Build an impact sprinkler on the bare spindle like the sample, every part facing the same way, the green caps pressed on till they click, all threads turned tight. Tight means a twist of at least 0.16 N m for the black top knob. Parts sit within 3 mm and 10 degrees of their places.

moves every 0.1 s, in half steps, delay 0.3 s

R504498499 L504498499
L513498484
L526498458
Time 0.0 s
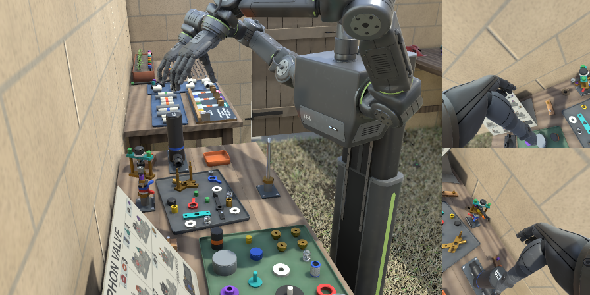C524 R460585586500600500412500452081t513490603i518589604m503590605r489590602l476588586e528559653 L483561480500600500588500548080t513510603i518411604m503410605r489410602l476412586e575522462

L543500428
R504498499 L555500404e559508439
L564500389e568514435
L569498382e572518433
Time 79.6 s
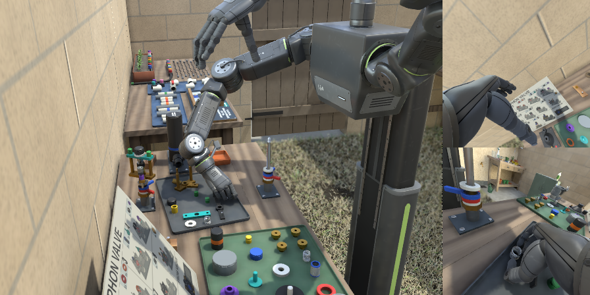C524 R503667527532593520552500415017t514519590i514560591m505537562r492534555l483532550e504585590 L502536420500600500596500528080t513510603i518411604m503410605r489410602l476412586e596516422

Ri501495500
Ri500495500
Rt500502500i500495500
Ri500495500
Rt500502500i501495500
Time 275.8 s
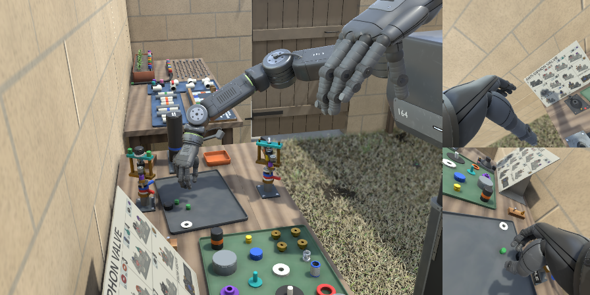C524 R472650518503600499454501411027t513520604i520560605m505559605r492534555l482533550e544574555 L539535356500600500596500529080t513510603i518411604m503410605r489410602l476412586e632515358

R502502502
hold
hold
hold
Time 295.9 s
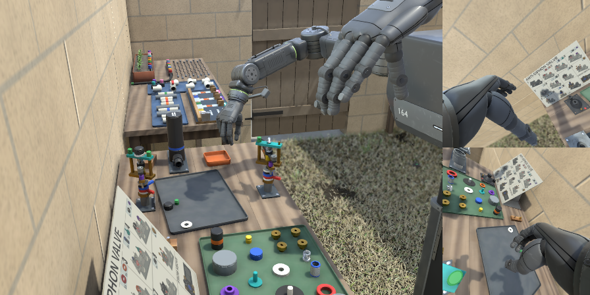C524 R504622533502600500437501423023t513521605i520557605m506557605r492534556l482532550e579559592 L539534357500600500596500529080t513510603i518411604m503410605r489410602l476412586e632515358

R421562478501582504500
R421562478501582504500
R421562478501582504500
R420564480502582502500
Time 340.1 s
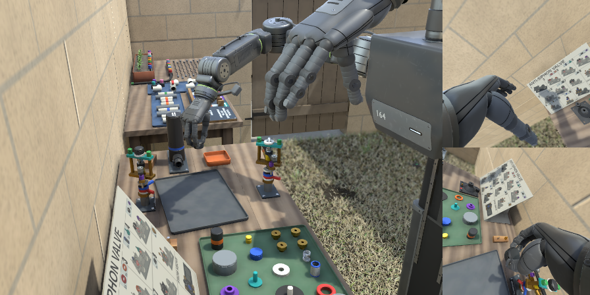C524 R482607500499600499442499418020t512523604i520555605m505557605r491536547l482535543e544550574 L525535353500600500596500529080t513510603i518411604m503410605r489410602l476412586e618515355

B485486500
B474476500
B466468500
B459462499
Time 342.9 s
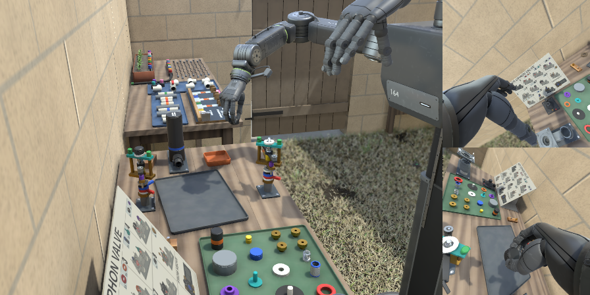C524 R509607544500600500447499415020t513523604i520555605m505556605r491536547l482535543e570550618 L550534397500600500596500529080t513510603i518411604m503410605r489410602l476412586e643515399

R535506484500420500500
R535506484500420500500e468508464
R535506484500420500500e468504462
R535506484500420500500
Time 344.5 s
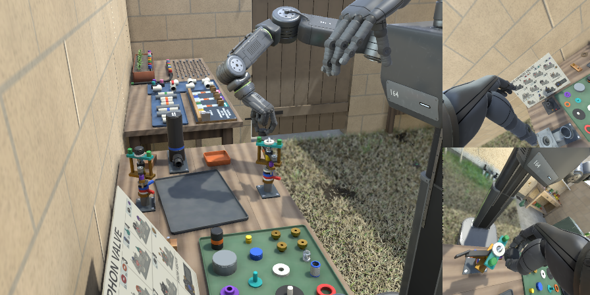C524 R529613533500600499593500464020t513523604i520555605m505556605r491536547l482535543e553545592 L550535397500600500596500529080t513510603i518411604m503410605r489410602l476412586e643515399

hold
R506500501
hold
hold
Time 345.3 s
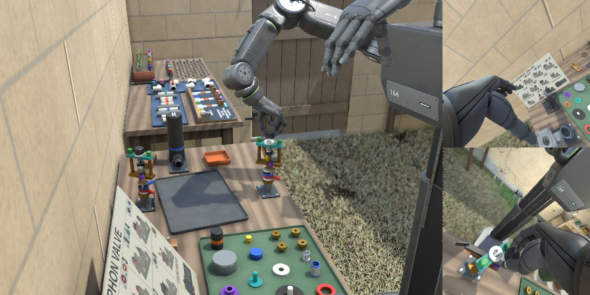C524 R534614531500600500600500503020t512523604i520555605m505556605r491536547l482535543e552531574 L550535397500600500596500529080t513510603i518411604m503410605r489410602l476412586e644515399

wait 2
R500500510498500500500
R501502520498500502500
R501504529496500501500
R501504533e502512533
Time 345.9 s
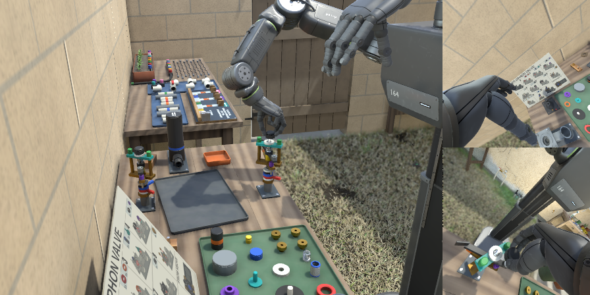C524 R534614531500600500600500503020t512523604i520555605m505556605r491536547l482535543e552531574 L550535397500600500596500529080t513510603i518411604m503410605r489410602l476412586e644515399

R500506526
R501506518
R500508510
R501508504e497514508
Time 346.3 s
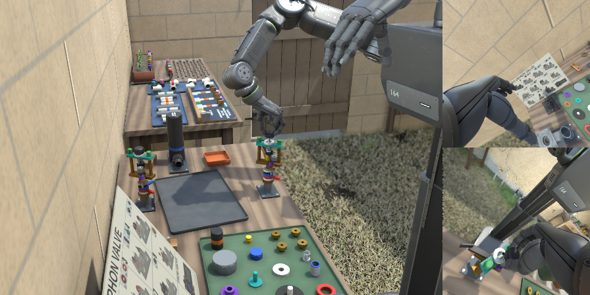C524 R534615535499600498600501503020t512523604i520555605m505556605r491536547l482535543e552532579 L550535397500600500596500529080t513510603i518411604m503410605r489410602l476412586e644515399

R502510502e495518507
R502510502e495518505
R502512502
R502510500
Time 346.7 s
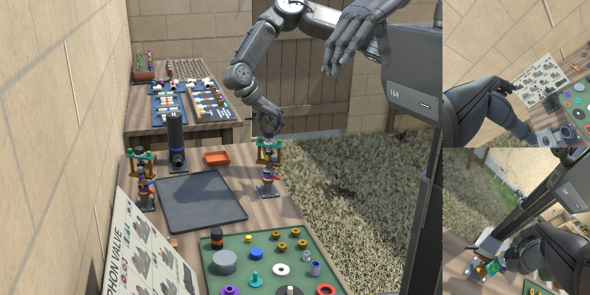C524 R533616536499600498600501503020t512523604i520555605m505556605r491536547l482535543e552533580 L550535397500600500596500529080t513510603i518411604m503410605r489410602l476412586e643515399

hold
hold
hold
hold
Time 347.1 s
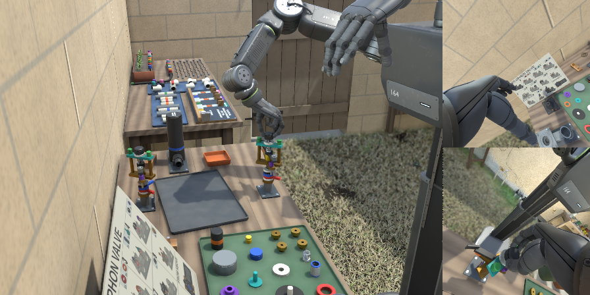C524 R534618537499600498600501503020t512523604i520555605m505556605r491536547l482535543e551536581 L550534397500600500596500529080t513510603i518411604m503410605r489410602l476412586e643515399

R502498498500528500500t500516495m500491496e502518527
R505498497502560498500e506536558
R505498495502598498500e519562601
R505498497500626498500e535574626
R503498496500644498500e554576637
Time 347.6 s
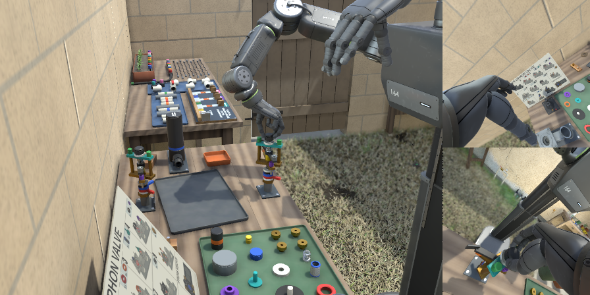C524 R534618536499600499600501500020t513523604i520555605m505557605r491536547l482535543e551536582 L550535397500600500596500529080t513510603i518411604m503410605r489410602l476412586e643515399

R501498496498652500500
R499498496498654500500
R499498496498652500500e573518596
R497498495496644499500e566520578
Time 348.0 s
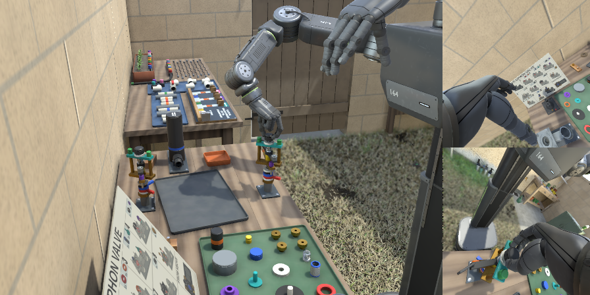C524 R534618536499600500582501443020t513523604i520554605m505556604r491536547l482535543e556546600 L550534398500600500596500529080t513510603i518411604m503410605r489410602l476412586e643515399

R497498495496634499500
R497498495496628501500e543522546
R498500498496624501500
R496500497496624501500
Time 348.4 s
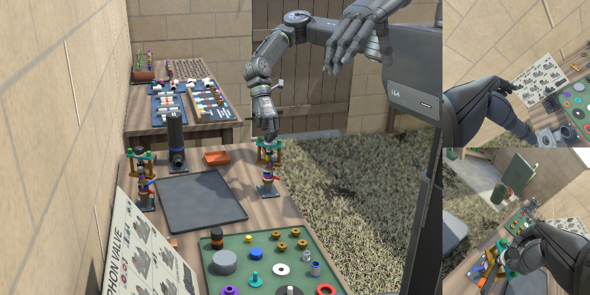C524 R534618536500600502512502401020t513523604i520554605m505556604r491536547l482535543e567550616 L550534397500600500596500529080t513510603i518411604m503410605r489410602l476412586e643515399

R496498499497632504500
R494498501497642504500
R494498501499652506500
R496498499499652504500e415470402
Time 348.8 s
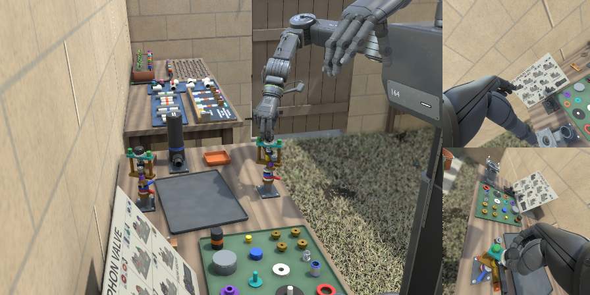C524 R534619536502600501439502421020t512522604i520554605m505556604r491536547l482535543e572554621 L550535397500600500596500529080t513510603i518411604m503410605r489410602l476412586e643515399

R498498500499644504500e409404357
R497498504501632504500e424354331
R497496508505622505500t505517495i499494498e447352325
R498496510507612505500e470382343
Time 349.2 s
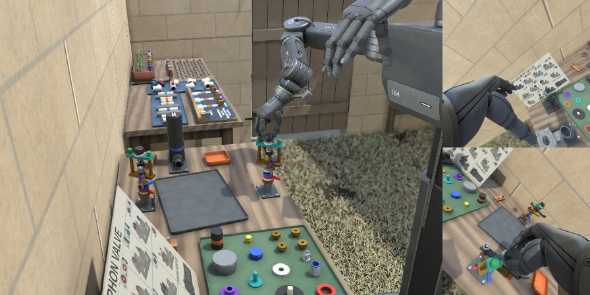C524 R534619535503600500402503481020t511522604i520554605m505556604r491536547l482535543e565555614 L550534397500600500596500529080t513510603i518411604m503410605r489410602l476412586e643515399

R499496508505590505500e486422378
R499496508504558503500t506518495e495458424
hold
hold
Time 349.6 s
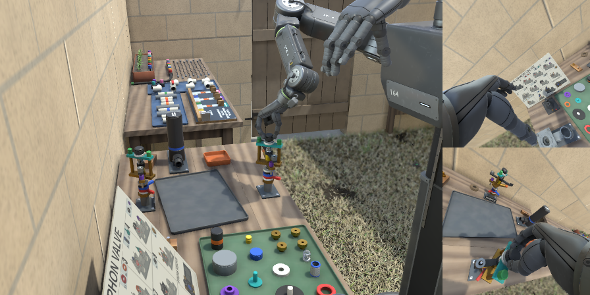C524 R534619535501600499416502554020t510523604i520554605m505556604r491536547l482535543e554531584 L550535397500600500596500529080t513510603i518411604m503410605r489410602l476412586e643515399

hold
hold
Rt502515496i499495499m500495498
R499496504502494500500t501506499i500498500m500498500e504486490
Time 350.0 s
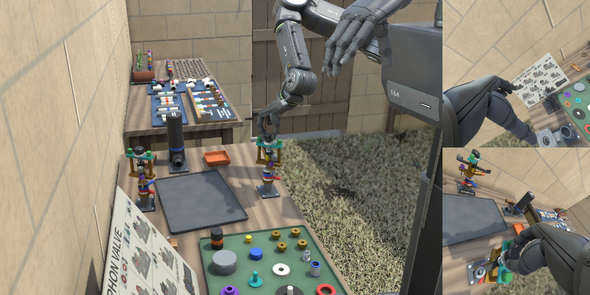C524 R533619536500600499427501568020t512522604i520554605m505556604r491536547l482535543e554528580 L550535397500600500596500529080t513510603i518411604m503410605r489410602l476412586e643515399

R499496504500470502500t500499500i500501500m500501500e513470496
R499498504500440502500t500499500
R500500502500404500500t500499500i500502500m500502500e522498575
R502500500500376500500t500499500i500503500m500503500e527550637
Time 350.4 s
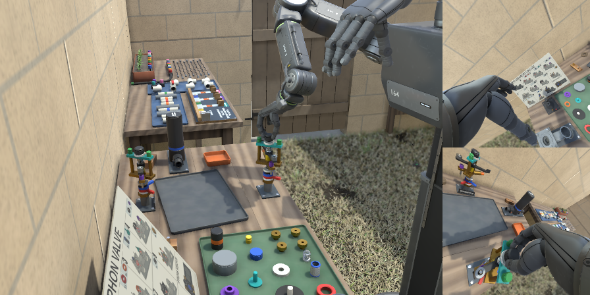C524 R533618536501600499427501568021t512522605i520554605m505556604r491536547l482535543e554528579 L550535397500600500596500529080t513510603i518411604m503410605r489410602l476412586e643515399

R504500503500358500500m500501500e546596684
R503500505498350502500e567622690
R503498505497348504500i500502500m500501500r500500501l500500501e582624670
R501498506497350504500m500501500l500500502e578598625
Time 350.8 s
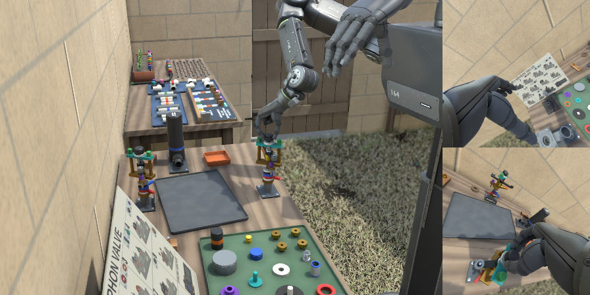C524 R533618535501600499405501530026t513519605i520556605m505558604r491536547l482535543e557527588 L550535397500600501596500529080t513510603i518411604m503410605r489410602l476412586e643515399

R501496504497360506500
R500496502495374505500r500499505l501498504e532522536
R498496500495384503500i500501501m500501501r500499503e510524512
R496494497495386503500l500499502e496542501
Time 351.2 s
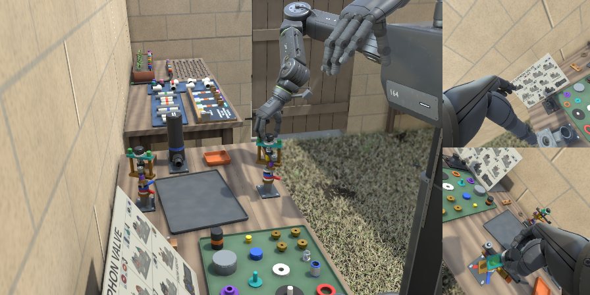C524 R534619536503600501414503450028t513518605i520558605m505559604r491536547l481535544e568545615 L550534398500600500596500529080t513510603i518411604m503410605r489410602l476412586e643515399

R498494498494382501500i500501500r500500502l500500501e482550489
R502494500494372501500l500500501
R504496499494360499500
R507496497494352499500r500500502l500500501e432516423
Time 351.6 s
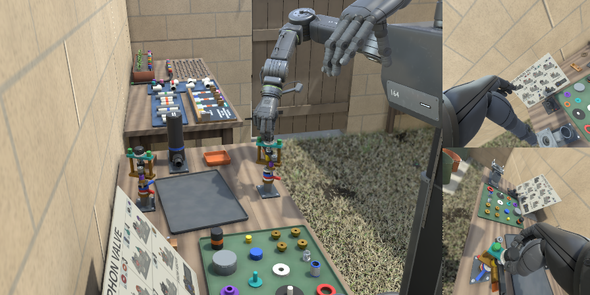C524 R534619536501600502465503406029t513518605i520560606m505560605r492535551l482533547e572550620 L550535397500600500596500529080t513510603i518411604m503410605r489410602l476412586e643515400

R507496497494348497500l500500501
R507496497496348497500r500500502l500500501e426482390
R507498497498350500500l501500501e429436368
R504498499500362500500e442392350
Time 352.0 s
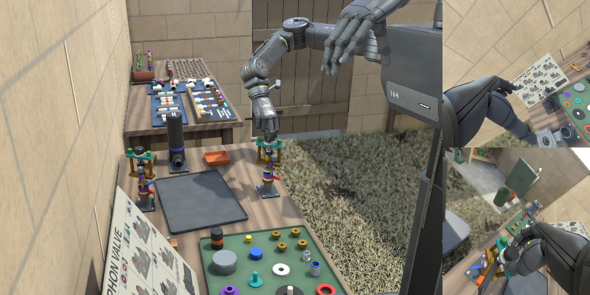C524 R534619536500600501538501407029t513518605i520560605m505560605r492535553l482533548e565555614 L550534398500600500596500529080t513510603i518411604m503410605r489410602l476412586e643515400

R501496504500380502500r500499501e460376343
R499494508502414502500e481398375
R498492510504450503500t499502499e493438420
Re499472461
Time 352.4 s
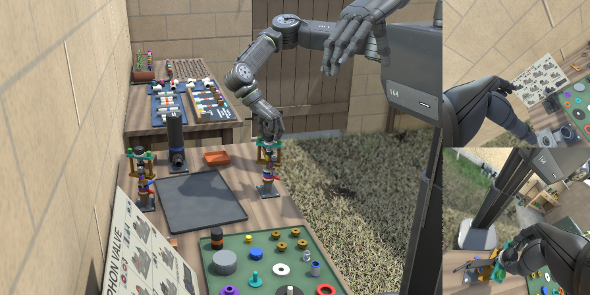C524 R535619535501600498597499474031t513517605i520560605m505560605r492534555l482533549e552543589 L549535397500600500596500529080t513510603i518411604m503410605r489410602l476412586e644515399

hold
hold
R499500504500500500500
hold
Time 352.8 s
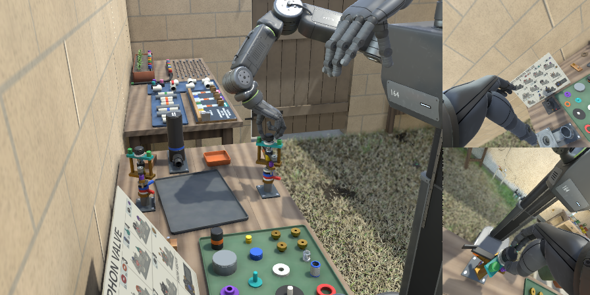C524 R534618535500600499600500503029t512519604i520560605m505560605r492534555l482533550e551536580 L550535397500600500596500529080t513510603i518411604m503410605r489410602l476412586e644515399

hold
Rt501502501i500498501m500496500
Rt501504501i500496501m500495500
Ri500495500m500495500
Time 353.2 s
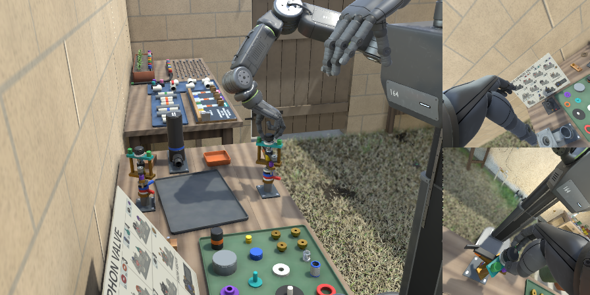C524 R534618536500600500600500503029t512519604i520560605m505560605r492534555l482533550e551535579 L550535397500600500596500529080t513510603i518411604m503410605r489410602l476412586e644515399

Rt500501500i500493500m500495500
Rt500502499i500497499m500499499
Rt501510497i499495498m500496498r500500499
R502500502t502517495i499493497m500494497r500500497l500500498
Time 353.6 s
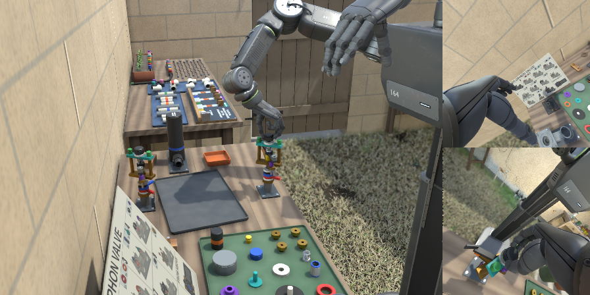C524 R534618536500600500600500503023t512520605i520556606m505556606r492534555l482533550e551535579 L550535397500600500596500529080t513510603i518411604m503410605r489410602l476412586e644515399

Rt502520494i499490497m500491497
R504498503500506500500
R504498501500532500500r500500498l501500498e501518529
R504500501500562500500r500500498e509536566
R502500500500600500500r500500498l501500498e520560607
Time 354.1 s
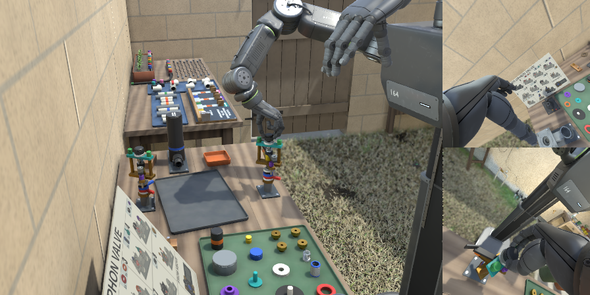C524 R534618536500600500600500503020t512522604i521555605m506555605r492534553l482533548e551535579 L550535397500600500596500529080t513510603i518411604m503410605r489410602l476412586e644515399

R502500500500626500500e538582636
R502500500500644500500r500500498l500500498e555582643
R502500500500650500500
R500500500498654500500e574536614
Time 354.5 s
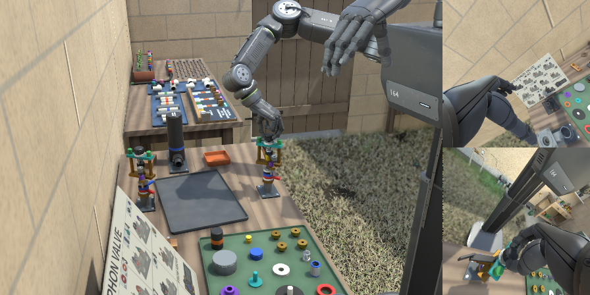C524 R534619536500600500595500467020t512522604i521555605m506554605r492533551l483533546e552539588 L550535397500600500596500529080t513510603i518411604m503410605r489410602l476412586e644515399

R500500500498652500500t505519495r500501498l500501499e573524596
R500500500496644499500
R500500498496632499500e553510558
R502500498496626499500e541522544
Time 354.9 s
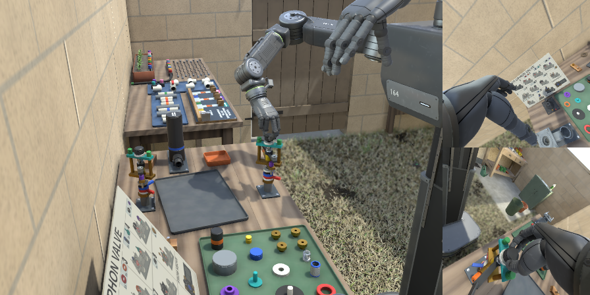C524 R534619536500600502540502408020t511522604i521554605m506554605r492533549l482533544e562549609 L550534397500600500596500529080t513510603i518411604m503410605r489410602l476412586e644515399

R503500496498622502500e528540527 Le498498502
R502500498498624502500
R500500498499634504500
R498500498499642504500
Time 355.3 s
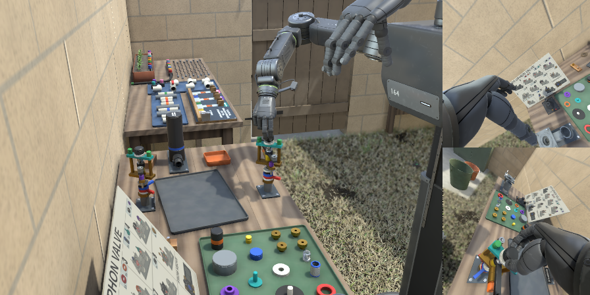C524 R534619536502600502459502409020t512522605i521555605m506554605r492534548l482534544e573553621 L550535397500600500596500529080t513510603i518411604m503410605r489410602l476412586e643514399

R498498498499646506500e436508434
R499500496497644504500e417466405
R501500494499634504500e408394360
R498500498501628504500e419348332
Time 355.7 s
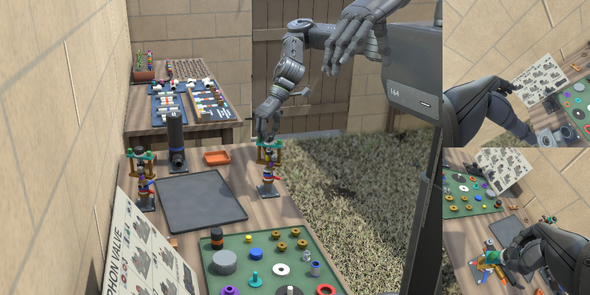C524 R534619536503600501412503453020t512522605i521555605m506554605r492534548l482534544e571557620 L550534397500600500596500529080t513510603i518411604m503410605r489410602l476412586e643514399

R498498502505620505500t508519494i498492498r500501499l500501499e443340324
R497496506508612503500e467376336
R497496504508592503500e484418371
R497498504506560503500
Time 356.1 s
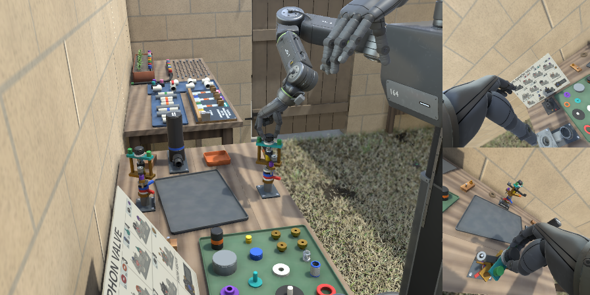C524 R534619536502600497406503533020t509522604i520554605m506556605r492534548l482534543e556539596 L550534398500600500596500529080t513510603i518411604m503410605r489410602l476412586e643515400

Rt507519494m499490496r499501500
hold
hold
hold
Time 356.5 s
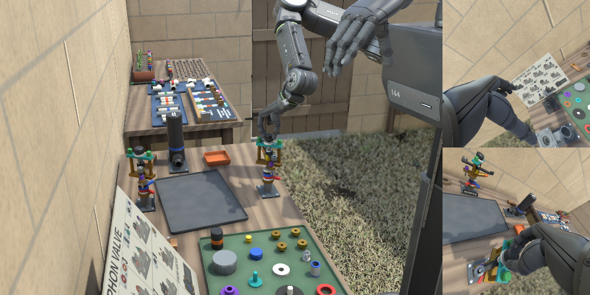C524 R534619536500600499425501566020t512522604i520555605m506555605r492535547l482535543e554530581 L550535397500600500596500529080t513510603i518411604m503410605r489410602l476412586e643515400

Rt504517495i499493498m500494497e502490490
R496498499500494500500t502507498i500497499m500497499e504482487
R496498499500470500500t500499500i500501500m500501500e511470496
R496498499500440500500t500499500m500501500
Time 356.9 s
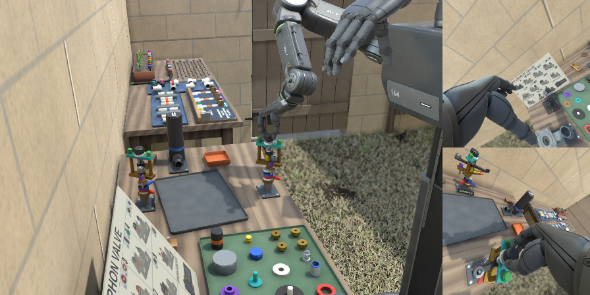C524 R534619536500600500427500568020t513521605i520555605m505554605r491536547l482535543e554529580 L550534397500600500596500529080t513510603i518411604m503410605r489410602l476412586e643515400

R498498500500404500500t500499500i500502500m500502500e522500571
R502500500500376500500t501499500i500503500m500503500e530546635
R506500501498358500500t501498500i500504500m500503500e546592680
R506500503498350502500m500503500e567620692
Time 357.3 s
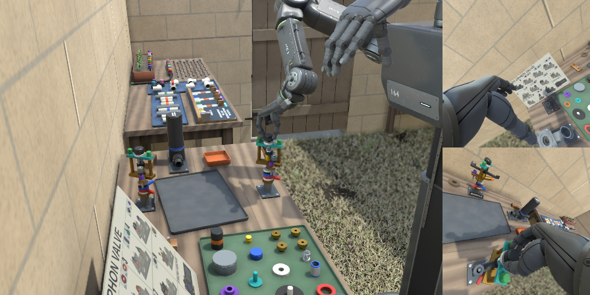C524 R533619536501600499415501553025t512518605i520555605m505556605r491536547l482535543e555526580 L550535397500600500596500529080t513510603i518411604m503410605r489410602l476412586e643515400

R503498507497348504500t500499500i500502500r500499502l500499501e581624668
R501498506497350506500t499501500r500499503l500498505e578598625
R499498504497360506500m501501500l500499504
R500496502495374505500r500499505e534522538
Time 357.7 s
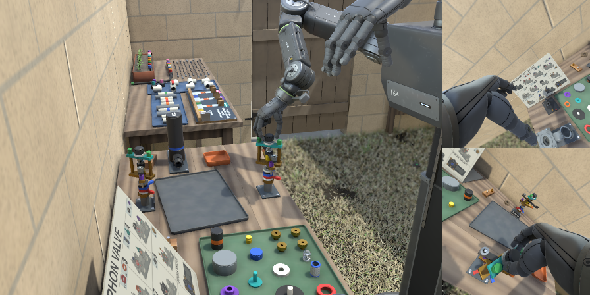C524 R534619535503600500402503479030t513517605i520559605m505559605r491536547l482535543e561536603 L550534397500600500596500529080t513510603i518411604m503410605r489410602l476412586e644515400

R498494500495384503500t500501500l500500501e512522514
R496494497493386503500r500499504l500500501e496542501
R498496498494384501500l500500501e483548491
R502496500494376501500r500500502l501500501
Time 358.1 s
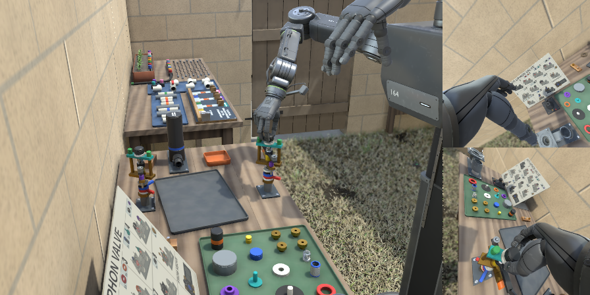C524 R534619536502600502444502417030t513518605i520560605m505560605r491534552l481534547e571547619 L550534397500600500596500529080t513510603i518411604m503410605r489410602l476412586e643515400

R506496499496364499500l501500501
R507496497496354499500l500500501
R507496497496348499500l500500501e426508408
R505496497496348497500e426482390
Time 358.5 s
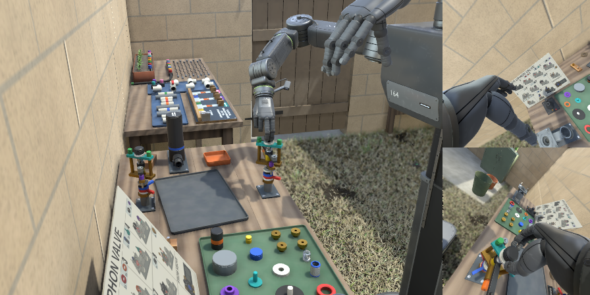C524 R533619536500600502506502400029t513518605i520560605m506560605r491533555l482534548e570553619 L550534397500600500596500529080t513510603i518411604m503410605r489410602l476412586e643515400

R507498497496348497500e429444372
R504498499498360500500e440400352
R502496502500378500500l500500501e459378347
R499496508502410502500e478394368
